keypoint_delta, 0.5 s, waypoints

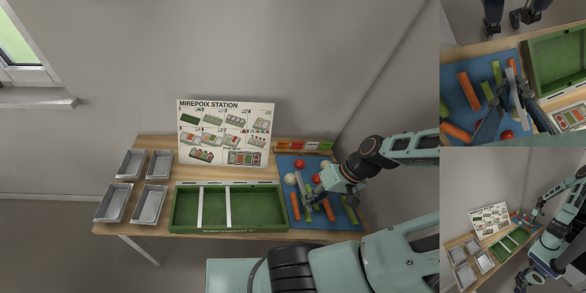R 317 608 297, -24 97 3, -97 -24 -2, 15. Base. Camera 1578, 0 74 67, 100 0 0

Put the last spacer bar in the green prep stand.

R499500500487496500516503500 B486576499
